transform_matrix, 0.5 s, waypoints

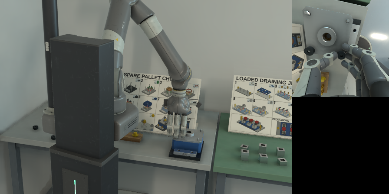R 346 -189 848, -3 -1 -100, -95 -32 3, 22, tips 0 -20 175, 30 13 177, 0 25 178, -30 14 177. Base. Camera -1125 -732 1575, 85 41 -34, 44 -90 3
matrix: 0.321 -0.947 -0.032 0.346 -0.947 -0.321 -0.013 -0.189 0.002 0.034 -0.999 0.848; gripper: 0.022; thumb: 0.000 -0.020 0.175; index: 0.030 0.013 0.177; middle: 0.000 0.025 0.178; ring: -0.030 0.014 0.177
base: 0.000 0.000 0.000

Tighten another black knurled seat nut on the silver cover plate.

matrix: -0.727 -0.687 -0.025 0.346 -0.687 0.726 0.024 -0.191 0.002 0.035 -0.999 0.848; gripper: 0.007; thumb: 0.000 -0.018 0.174; index: 0.030 0.014 0.178; middle: 0.000 0.017 0.177; ring: -0.030 0.015 0.177
